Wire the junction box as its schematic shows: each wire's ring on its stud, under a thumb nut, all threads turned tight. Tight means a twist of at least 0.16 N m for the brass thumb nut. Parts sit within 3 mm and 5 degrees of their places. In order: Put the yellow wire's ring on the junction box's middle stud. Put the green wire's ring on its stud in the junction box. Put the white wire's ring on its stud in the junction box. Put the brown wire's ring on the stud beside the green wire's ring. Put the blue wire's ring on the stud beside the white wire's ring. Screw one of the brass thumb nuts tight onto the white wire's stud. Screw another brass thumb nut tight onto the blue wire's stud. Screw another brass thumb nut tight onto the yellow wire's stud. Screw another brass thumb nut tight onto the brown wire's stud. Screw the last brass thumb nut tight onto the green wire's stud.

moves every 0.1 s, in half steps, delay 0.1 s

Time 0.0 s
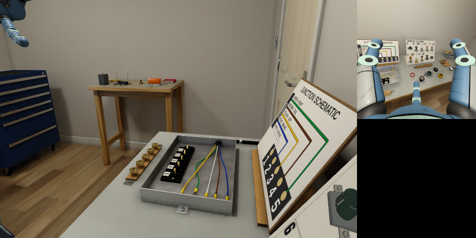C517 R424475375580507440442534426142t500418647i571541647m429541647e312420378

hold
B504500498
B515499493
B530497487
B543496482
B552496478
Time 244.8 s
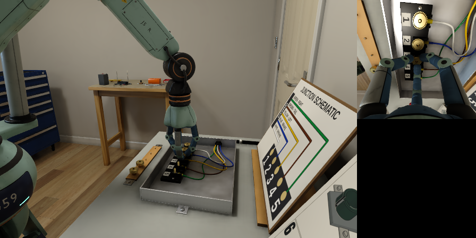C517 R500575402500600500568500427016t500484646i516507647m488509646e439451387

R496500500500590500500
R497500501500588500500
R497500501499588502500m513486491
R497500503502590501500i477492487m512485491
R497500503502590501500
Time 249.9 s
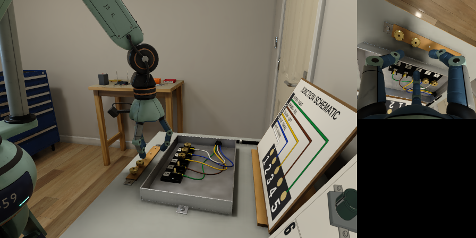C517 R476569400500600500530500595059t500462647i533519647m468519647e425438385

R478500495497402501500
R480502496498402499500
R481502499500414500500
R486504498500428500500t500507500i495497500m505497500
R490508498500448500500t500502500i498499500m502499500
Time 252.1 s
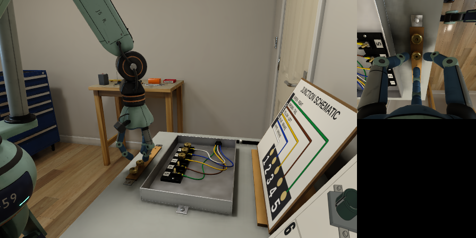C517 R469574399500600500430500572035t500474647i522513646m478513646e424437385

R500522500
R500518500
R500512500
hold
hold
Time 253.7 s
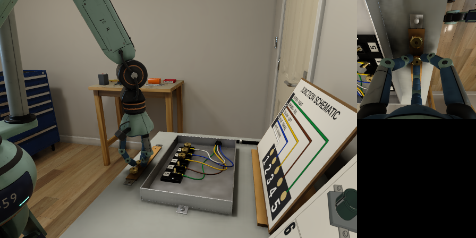C517 R469578399500600500430500572018t500484647i516509647m485508647e427440386

hold
hold
R500496500i483490490
R500490500
R499478502
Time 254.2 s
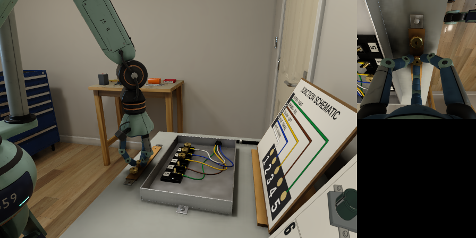C517 R469578398500600500430500572016t500485646i515509646m486508645e427440386

R502468501500498500500
R512464498499490502500
R528460494500478500500
R557464488500460500500
R580472485500442500500
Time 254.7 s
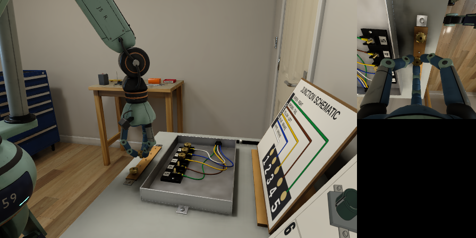C517 R472570398500600500425500566016t500485646i515509646m486508646e423436384

R591484483500432500500
R592494481500430500500
R573500484500444500500t500513494i484489490m515493492
R552502489498460499500
R526502495499478497500
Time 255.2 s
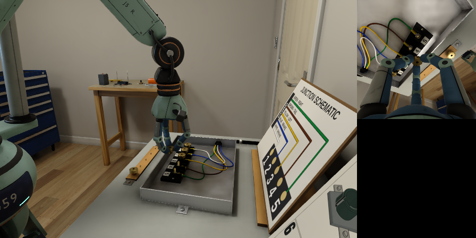C517 R494566394499600500401499515016t500485646i515509646m486508646e432444383

R509502499
hold
hold
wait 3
R500502500
hold
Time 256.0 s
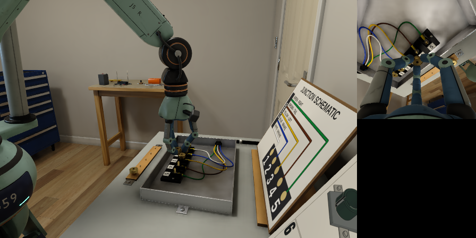C517 R498566393500600500400500506016t500485646i516509646m487508645e434445383

hold
hold
R500502500i482490490m513492493
R500506500
R500510500
R503516499
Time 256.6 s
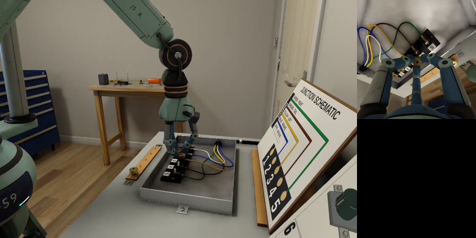C517 R498567393500600500400500506016t500486646i515509646m486508646e434446383

R503518499
R500518500
R500516500
R500514500
R500510500
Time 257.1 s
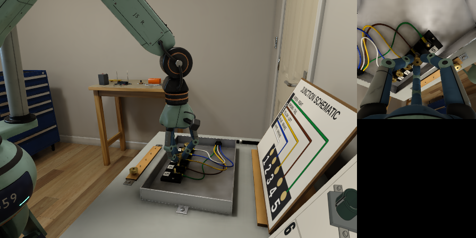C517 R498572393500600500400500506016t500486646i515509646m486508646e436448383

R500510500
R500510500
R500508500t501512494i483488489
R500506500
hold
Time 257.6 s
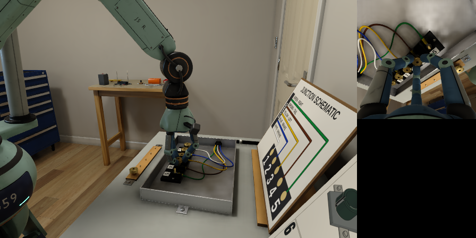C517 R498574393500600500400500506016t500486646i515509646m486508646e438449383

hold
hold
hold
R500500500500546500500
R501500498500592500500t501511495i484490491m513494494
R501500498502610501500t501511495i485491491m512494494
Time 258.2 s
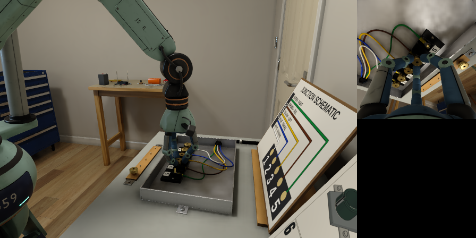C517 R498575393500600500404500528016t500485647i515508646m486508646e438450383

R500500500502612501500t501510495
R500500500500612500500t501510495m511494494
R500500500500612500500t501510496i485492492m510493495
R498500499500612500500t501510496
R499500502500612500500t501510495m509494495
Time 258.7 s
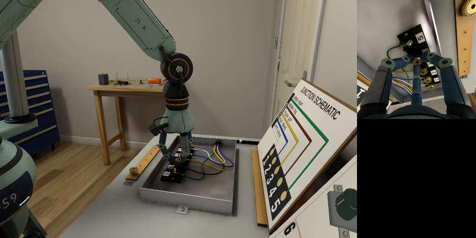C517 R498575393500600500476500597016t500485647i516508646m487508646e438450383

R499500502500610500500t501510495
R499500502502612501500
R499500502502610501500
R501500503500612500500
R501500503500612500500
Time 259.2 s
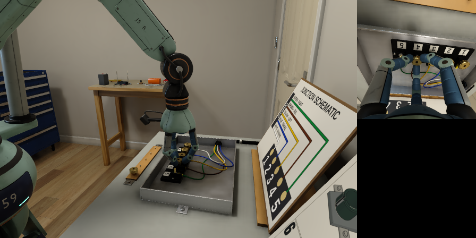C517 R498575393500600500571501570017t500484647i515508646m486508646e438450383

R501500503501610498500
R501500503501612498500
R501500503502610501500
R504500502502612501500
R504500502501612498500
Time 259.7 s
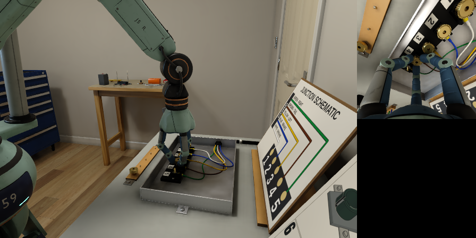C517 R497575393499600500597501475017t500484647i515508646m486508646e438450383

R504500502501610498500
R504500502500610500500
R504500502500612500500
R504500502501614498500
R502500501501612498500
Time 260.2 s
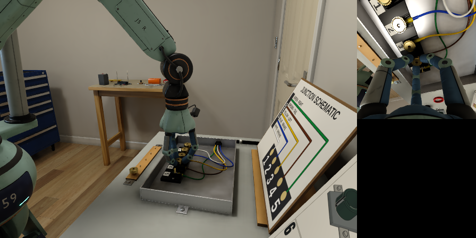C517 R497575393499600500527500404017t500484647i514508646m485508646e438450383

R503500499500610500500
R503500499500610500500
R503500499500612500500
R503500499501610498500
R503500499500602500500
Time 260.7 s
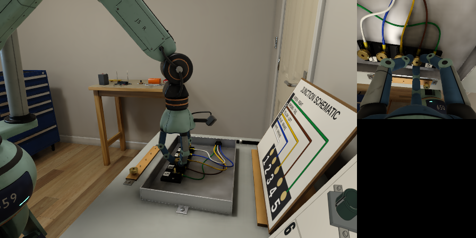C517 R498575393499600500431500428017t500485647i514509646m485508646e438450383

R503500499500566500500
R503500499500524500500
Rt501510496i488491493
hold
R500500500t501507497i491493495m508496496
Rt500502499i497498499m503499499
Rt500499500i500501500m499500500
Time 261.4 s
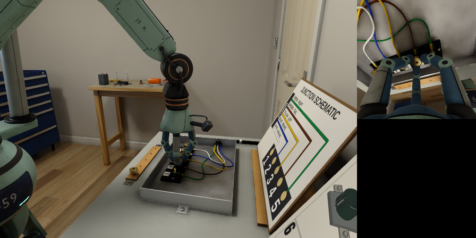C517 R498575393500600500408500460018t500484647i515509646m485509646e438450383

Rt500497500i502501500m497501500
hold
hold
R500498500500492500500
R498492499500454500500t500498500m501500500
R498486499500412500500
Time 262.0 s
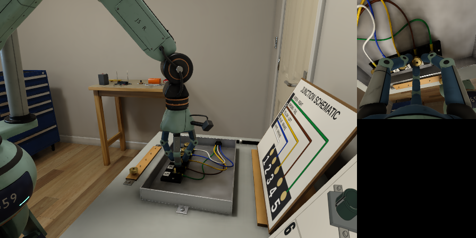C517 R498575393500600500411500454023t500482647i517510646m482509646e438450383

R498490499500392500500
R498498499500388500500m500501500
R500500500500388500500
R500500500500390500500
R500500500500390500500
